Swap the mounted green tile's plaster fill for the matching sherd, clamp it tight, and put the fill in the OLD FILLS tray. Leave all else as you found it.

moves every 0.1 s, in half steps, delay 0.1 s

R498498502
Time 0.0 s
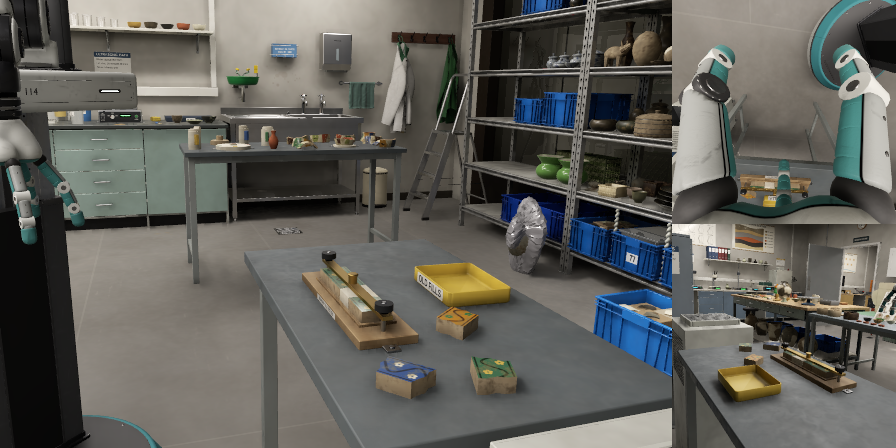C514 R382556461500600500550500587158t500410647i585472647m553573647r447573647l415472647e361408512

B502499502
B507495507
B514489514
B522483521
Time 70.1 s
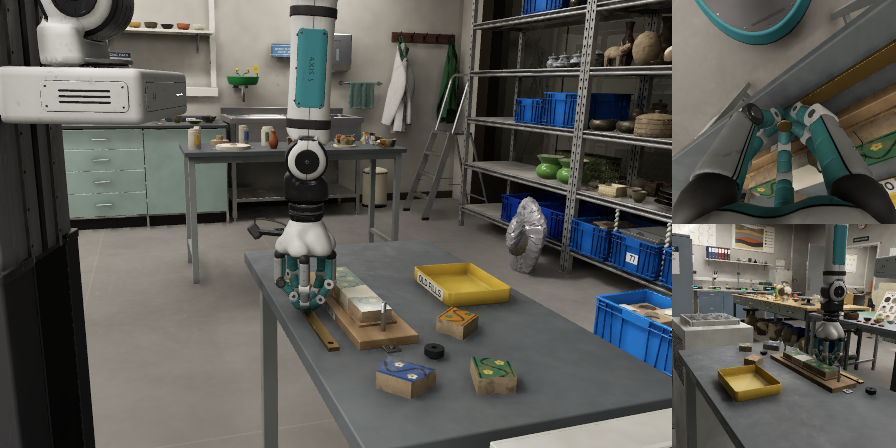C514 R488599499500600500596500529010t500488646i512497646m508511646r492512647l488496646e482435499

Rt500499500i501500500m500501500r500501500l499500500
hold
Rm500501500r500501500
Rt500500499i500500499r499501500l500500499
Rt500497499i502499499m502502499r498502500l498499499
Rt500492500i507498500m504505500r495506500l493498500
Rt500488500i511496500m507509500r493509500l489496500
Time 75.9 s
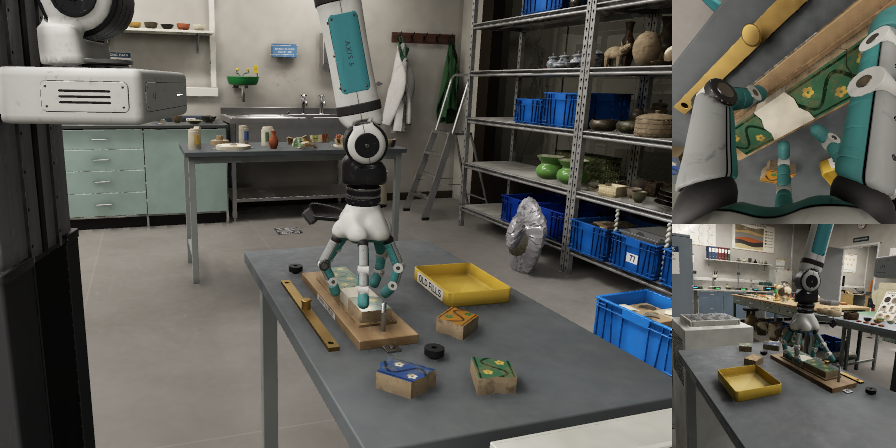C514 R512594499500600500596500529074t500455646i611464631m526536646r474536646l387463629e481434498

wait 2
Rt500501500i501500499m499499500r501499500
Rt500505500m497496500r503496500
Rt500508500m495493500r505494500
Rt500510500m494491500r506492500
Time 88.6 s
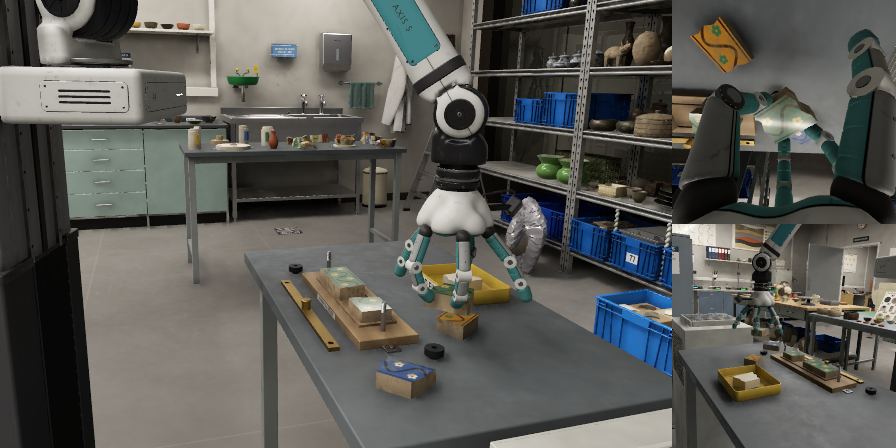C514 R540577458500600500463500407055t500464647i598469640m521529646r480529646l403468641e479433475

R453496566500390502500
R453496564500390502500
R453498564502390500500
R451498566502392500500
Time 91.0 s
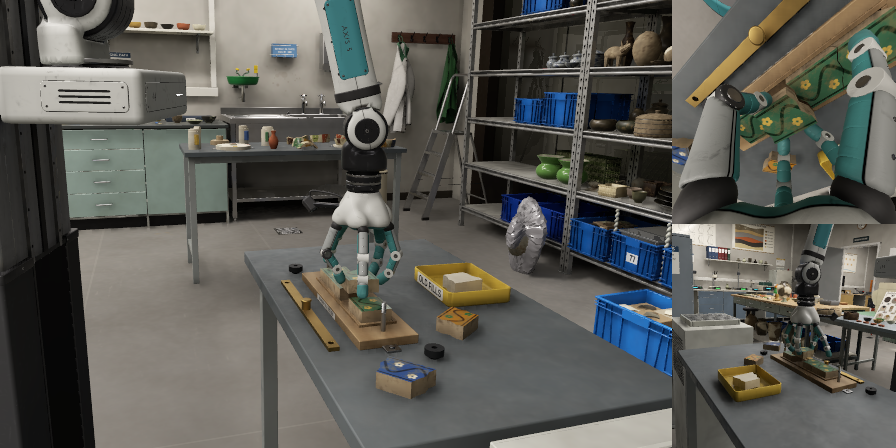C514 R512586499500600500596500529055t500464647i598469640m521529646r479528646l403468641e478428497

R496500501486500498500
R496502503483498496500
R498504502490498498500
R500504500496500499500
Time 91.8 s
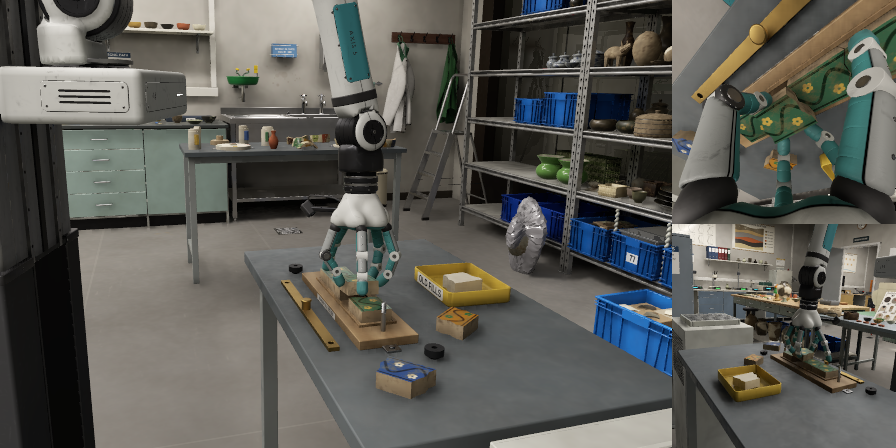C514 R512588500501599490596502529055t500464647i598469640m521529646r479528646l403468641e478429502

R503508491513500506500
R501508494507500507500
R500508498501500508500
R502508500499500506500
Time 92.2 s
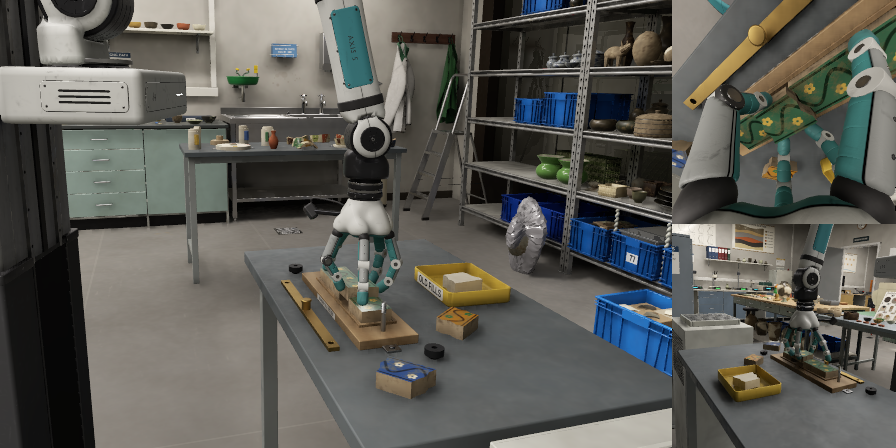C514 R512590499497600497595504529055t500464647i598469640m521529647r479528646l403468641e480431498

R500510500
R498508498500500502500
R498504498
R500500498
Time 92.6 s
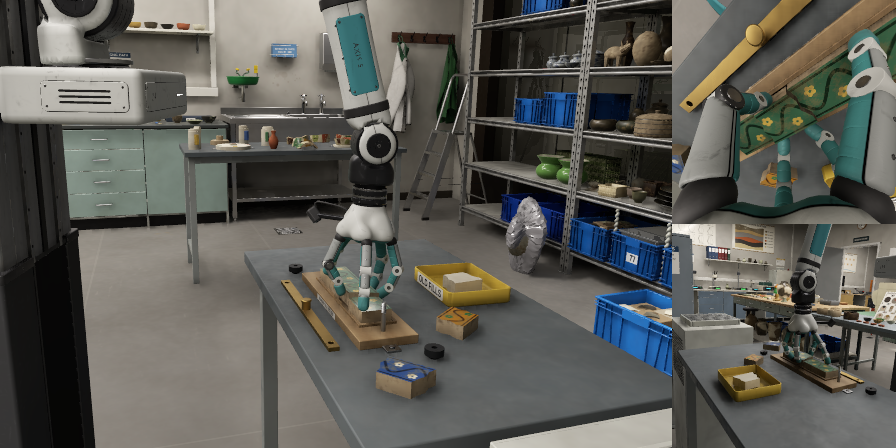C514 R512593499493600497595507529055t500464647i598469640m521529647r479528646l403468641e482434499

R500500498501500496500
R498502498503500491500
R495504497503500491500
R495504497501500494500
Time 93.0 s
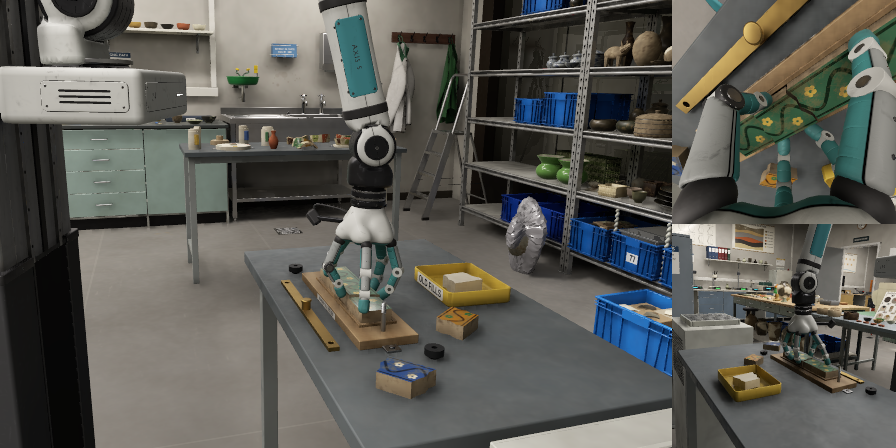C514 R512593499496600498595504530055t500464647i598468640m521529647r479528646l403468641e482434498

hold
hold
R498498498500500500500
hold
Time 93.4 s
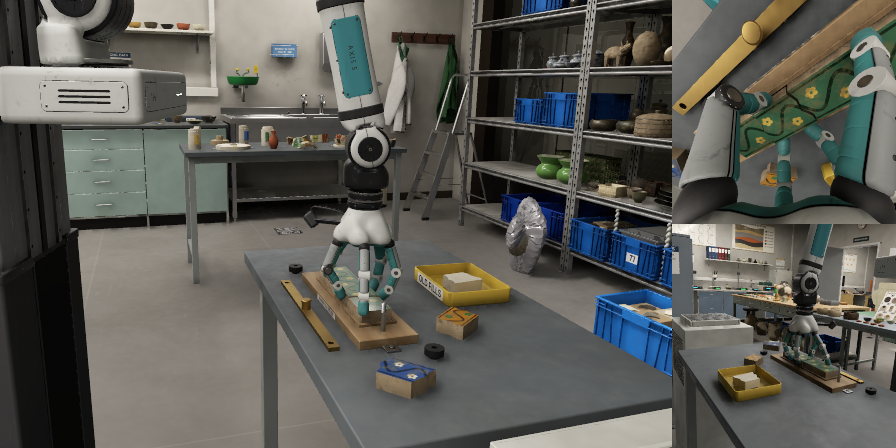C514 R512594499498600499596502530055t500464647i599468639m521529647r479528646l403468641e482434498

hold
hold
R498498498500500500500
hold
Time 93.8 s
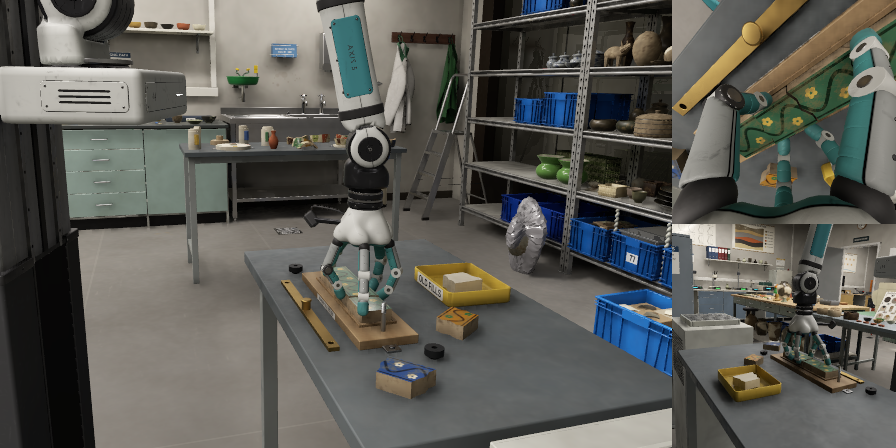C514 R512594499498600500596502530055t500464647i599469640m521529647r479528646l403468641e482434497

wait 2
Rt500505498m499497499
Rt500503499m500499500r500498500
Rt500499500i501500500m501500500r500501500
Ri501500500m501500500
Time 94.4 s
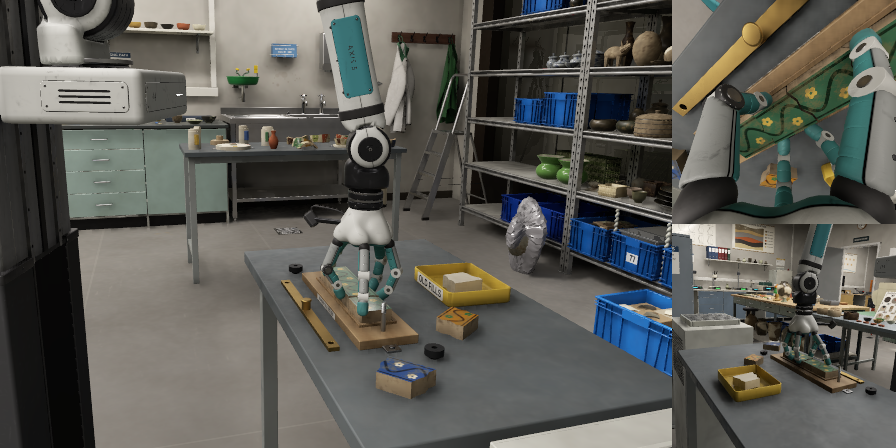C514 R512594499498600500596502529055t500464646i599469640m521529647r479529646l403468641e482434497

Rt500499500i499500500m501501500r499501500
Rt500499500i500500499m501501500
Rt500498500i500500499m501502500r498501500
Rt500496500i501499499m503504500r497504500l498499499
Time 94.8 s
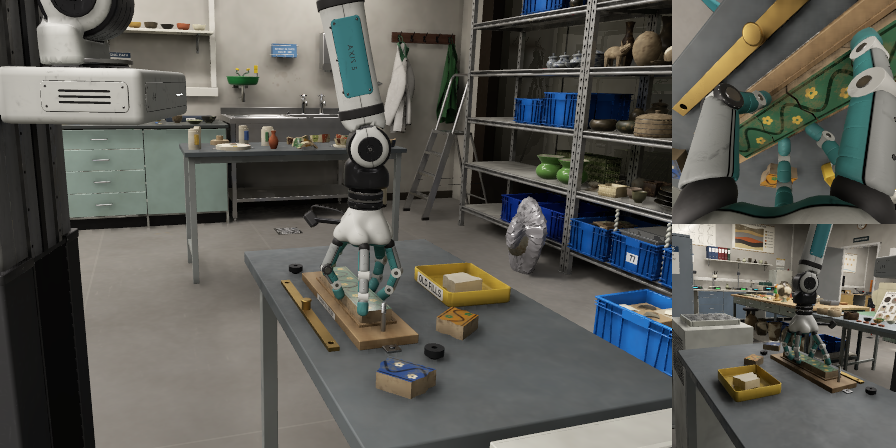C514 R512594499498600500596502530058t500462647i599469639m522530647r479530647l403468641e482434497

Ri505498497l491497494
Ri506497496r498503500l489497492
Ri507497495l489497492
R498486498500500498500i507497494l492498493
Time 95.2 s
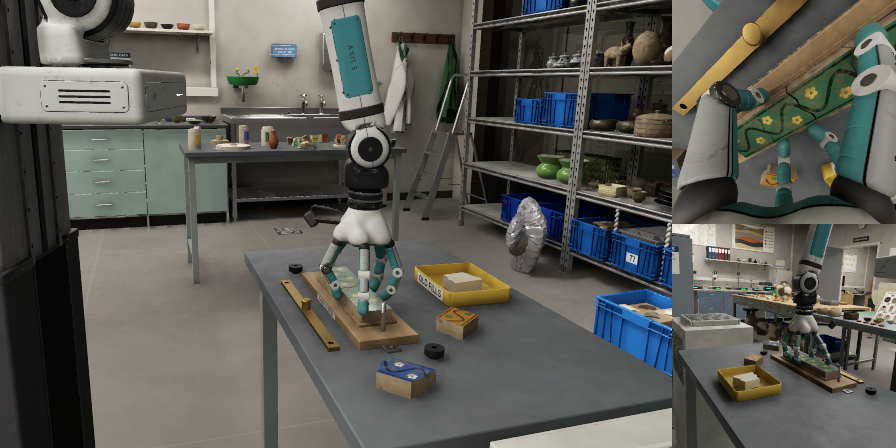C514 R512594499498600500596502530067t500458647i604466636m525533647r476533647l395466635e482434497

R498466498499500496500i506498495
R498452498501500496500i505498496l498499498
R498450498l498499498
R498464498i502499498
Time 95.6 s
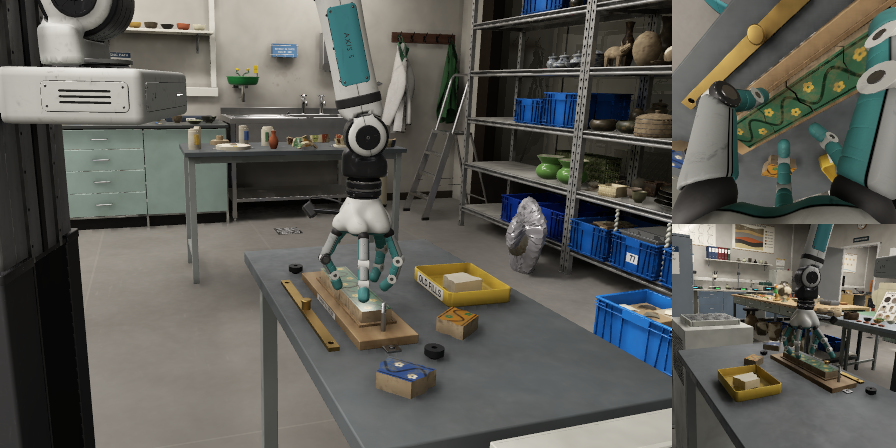C514 R512588499500600500596500529068t500458647i611464631m525534647r476534647l391465633e478429497

R498484498l497499497
R498496498
hold
Rl497499497
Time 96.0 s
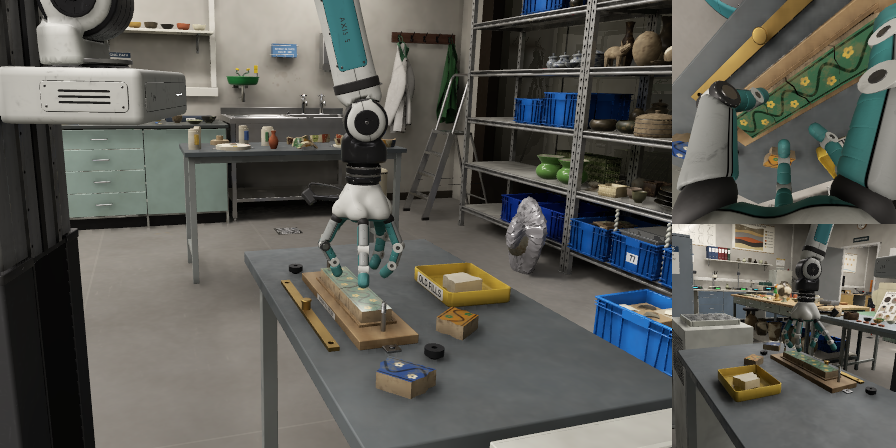C514 R512583499500600500596500529068t500458647i612463629m525534647r476534647l390464632e476425497

Rt500496501i499501502m502503501r498503501l499500499
Rt500484503i492503507m509513503r491513503l506502504
Rt500470504i482506514m519526503r481526503l516505511
Rt500462500i476508515m524533499r476533499l521507512
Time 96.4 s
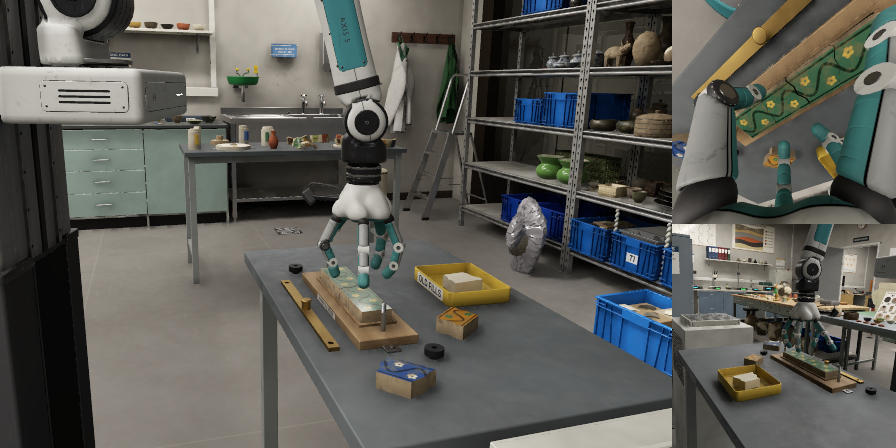C514 R512583499500600500596500529085t500449649i609465632m530540649r471540649l394466635e476425497

Rt500467497i480507512m520528497r480528497l517506509
Rt500479496
hold
Rm501502499r498502499l501500500
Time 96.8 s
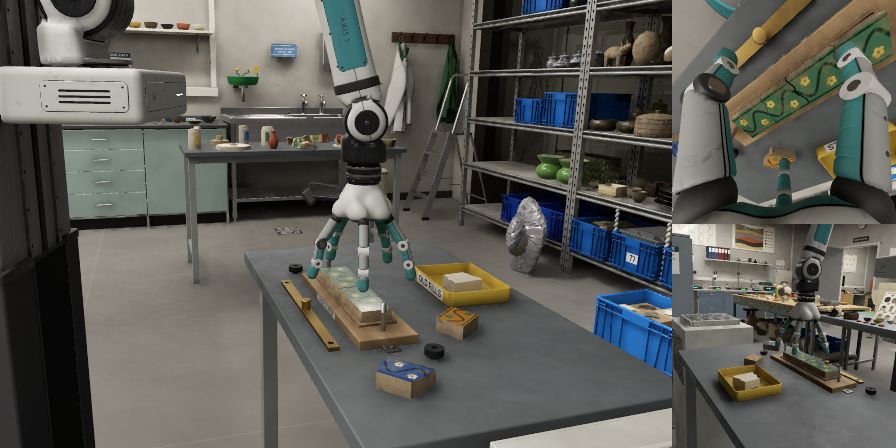C514 R512583499500600500596500529158t500411647i587472646m552572647r448572647l414472647e476425497

Rt500501499i498500500
R496498499t500507500i496501500m498497500r502497500l504501500
R492498499t500511500i493502500m496494500r504494500l507502500
R488498498t500512500i491503500m494492500r506492500l509503500
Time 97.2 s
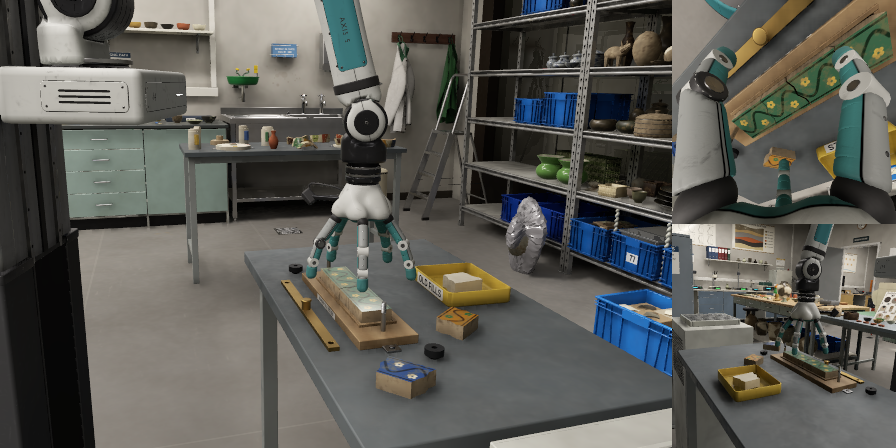C514 R511583499500600500596500529158t500414647i583473647m552571647r449571647l417473647e476425497

R484498498t500509499i490503499m494492499r506492499l510503499
R480498499t500506499i490503499m494492499r506492499l510503499
R478498499t500505500i490503500m494492500r506492500l510503500
R475500498t500504500i490503500m494492500r506491500l510503500
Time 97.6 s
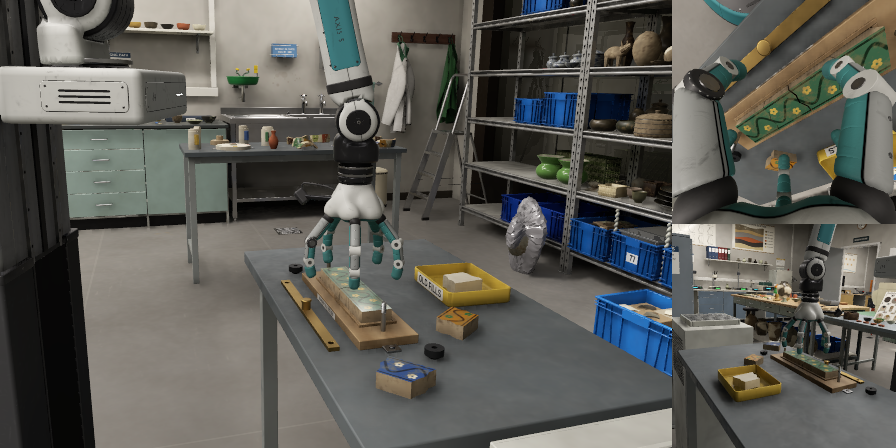C514 R507583499500600500596500529131t500426646i570477646m543559647r457559646l431477646e475424497

R471500498t500505500i489503500m493491500r507491500l511504500
R467500497t500506500i489504500m493491500r507491500l511504500
R463500498t500508500i489504500m493491500r507491500l511504500
R461502498t500508500i489504500m494491500r507490500l511504500
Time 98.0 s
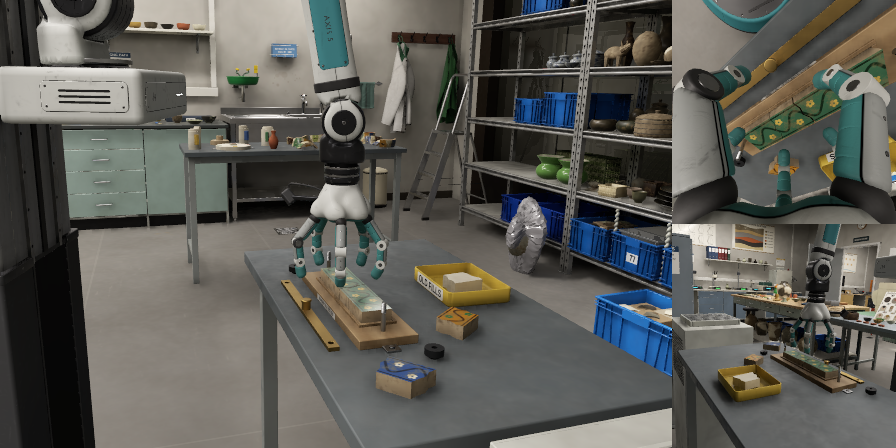C514 R501583499500600500596500529109t500433646i557482647m535549647r465549647l443482647e474422497

R460502500t500508500i489504500m493490500r507490500l512504500
R460504500t500508500i489504500m493490500r507490500l512503500
R463508498t500509500i489504500m493490500r507490500l511503500
R469512497t500509500i489503500m493490500r507490500l511503500
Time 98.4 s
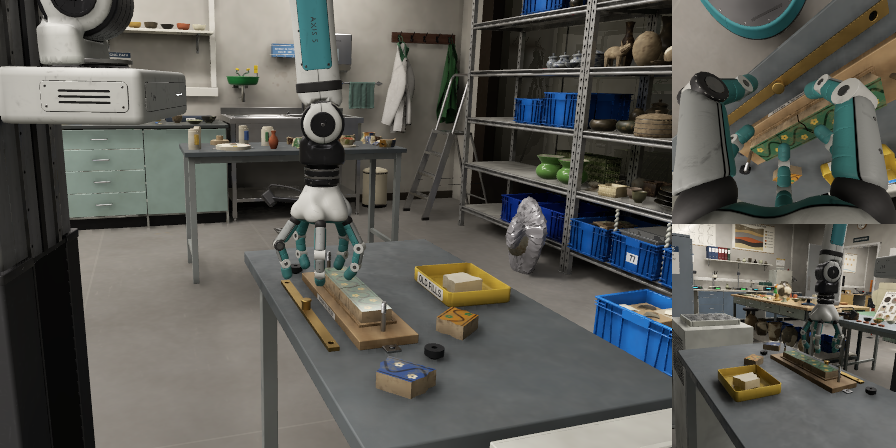C514 R493585499500600500596500529087t500442646i546485647m529539647r472539647l455485647e474422498

R473514498t500510500i488503500m493490500r507490500l511504500
R480516499t500511500i488503500m493490500r507490500l511504500
R486518498t500511500i489504500m493490500r507490500l511504500
R492516499t500512500i489504500m493491500r506491500l511503500
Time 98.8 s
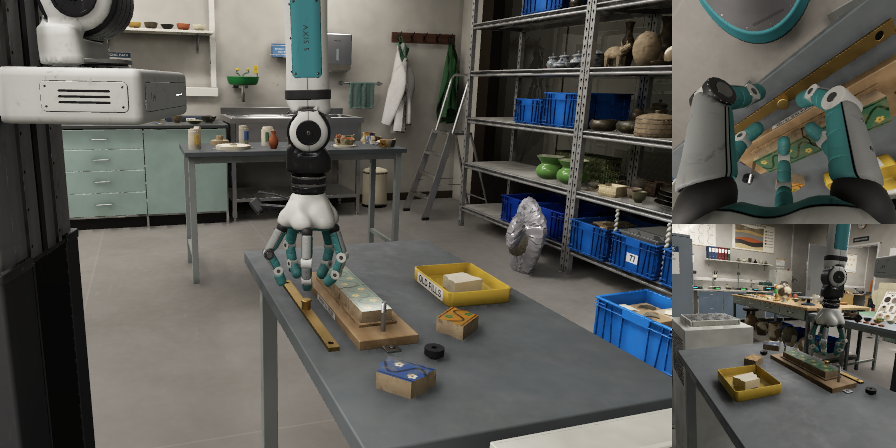C514 R488588499500600500596500529060t500455647i533489647m521528647r480528647l467489647e475424498

R496514499t500511500i495502500m496495500r503495500l505502500
R498512498t500511500i495501500m497496500r503497500l505501500
R500510498t500511500
Rt500502499i494502498m496495498r504495498l506502498
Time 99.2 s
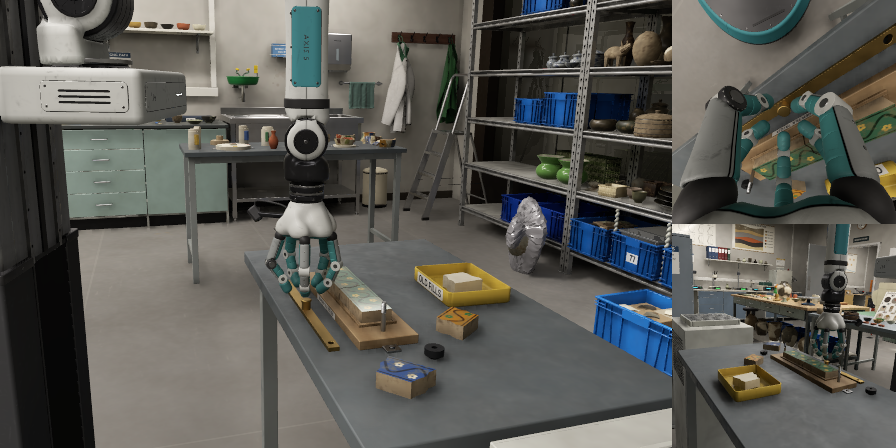C514 R488592499500600500596500529038t500470647i525492647m515521647r485521647l475492647e478428498

R498502498t500502498i493503497m496494497r504494497l507503497
Rt500502500i500501500m500500499r499500500l499500500
Rt500502500i499500500m500500499r499500500l500501500
Rt500503500i497501499m499498499r501498499l503501499
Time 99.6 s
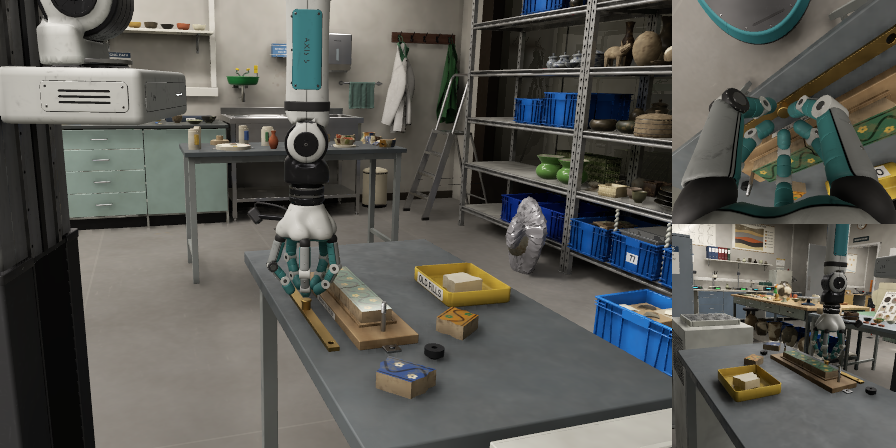C514 R488592499500600500596500529032t500473646i521493646m513518645r487518646l478493646e478428498

Rt500503499i496501498
Rt500502501i503499501m502503502r499502501l497499501
Rt500501500i501500500m500501500r500501500l499499500
Rt500500501i505498502m503504502r497504502l495498502
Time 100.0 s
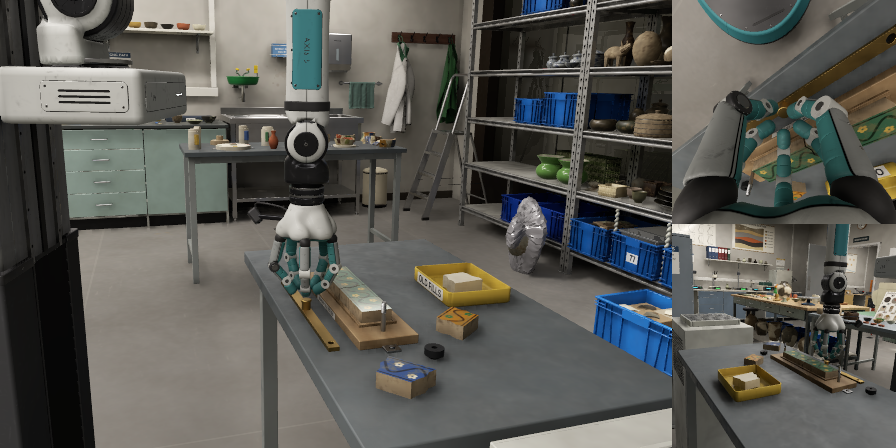C514 R488592499500600500596500529030t500475646i520493645m513518646r487518645l479494645e478428498

R498506498
R498520498
R498530498500500500500
R500530498
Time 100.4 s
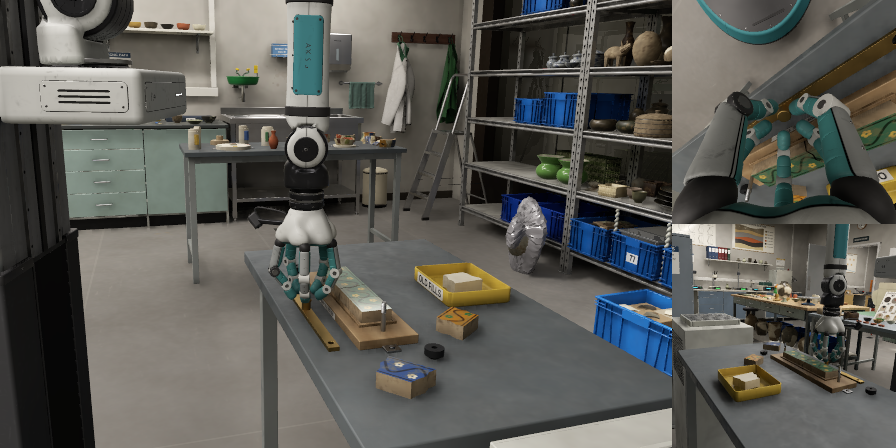C514 R488595499500600500596500529033t500475646i523492646m514520646r485520647l477492646e479430499

R500520500
R498508498
hold
hold
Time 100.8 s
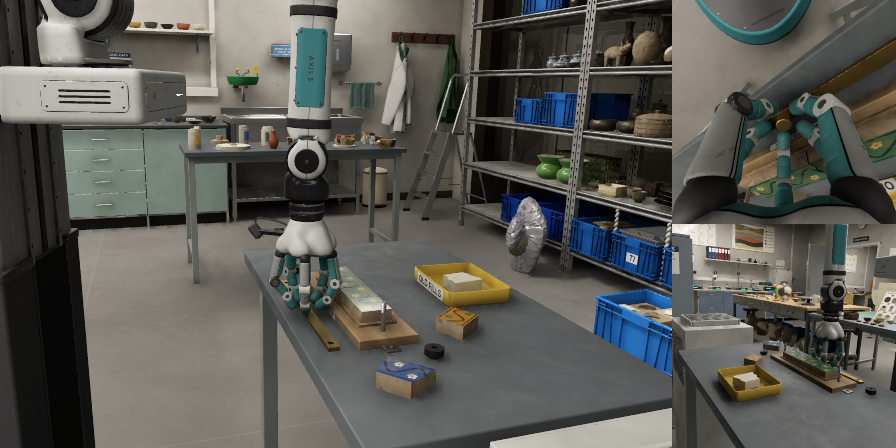C514 R488599499500600500596500529034t500475646i523492646m515520647r485520647l477492646e482435499

Rt500504500i497501500m498497500r502497500l503501500
Rt500505500i496501500m497496500r503496500l504501500
Rt500505500i496502500r503496500l505501500
Rt500505500i496502500m497496500r503496500l505502500
Rt500505500i496502500m497496500r503496500l505502500
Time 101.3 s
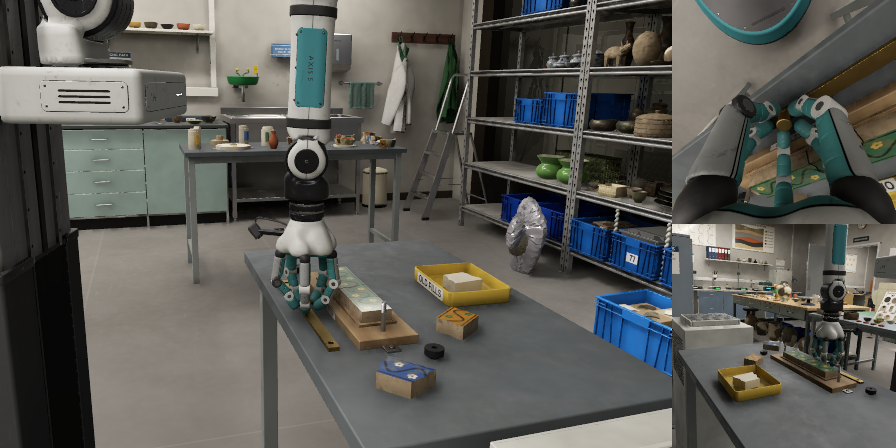C514 R488599499500600500596500529026t500480646i520493646m512517647r487517647l480493647e482435499

Rt500505500i495501500m497496500r503496500l505502500
Rt500505500i495501500m497496500r504496500l505502500
Rt500505500i495501500m497496500r504496500l505502500
Rt500500499i495502500m497495500r504495500l505502500
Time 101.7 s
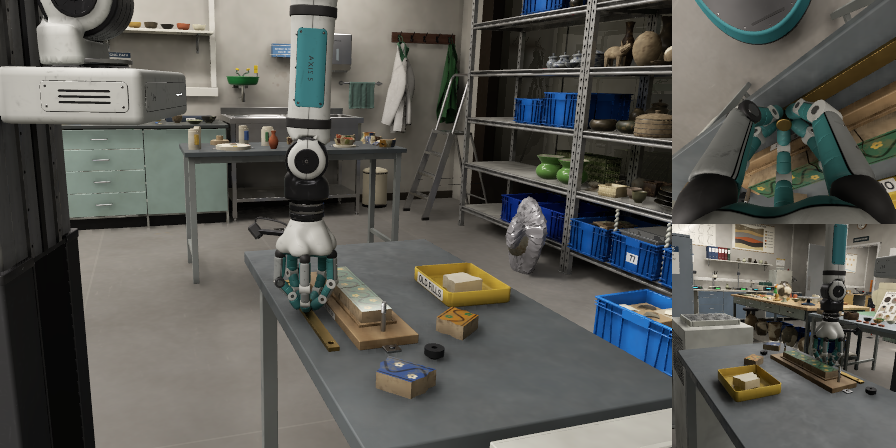C514 R488599499500600500596500529014t500485647i515495647m509513647r491512647l485495647e482435499

Rt500502499i498501499m499498499r501498499l502500499
Rt500508495i490503494m493491493r507490493l511503493
Rt500515491i482506487m488484486r512484486l519506486
Rt500518489i477508483m485480483r515480482l524508483
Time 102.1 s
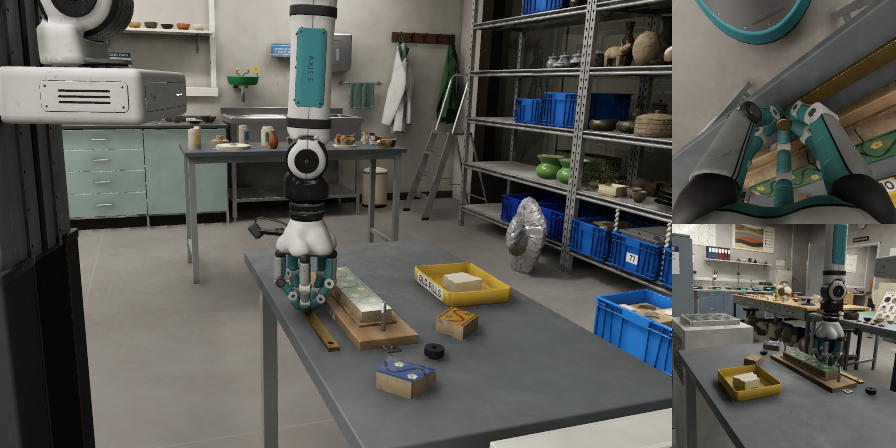C514 R488599499500600500596500529011t500486646i513495646m508511647r492511647l488496647e482435499

Rr514480483
Ri478507485r514481484l522507484
hold
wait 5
R500478498
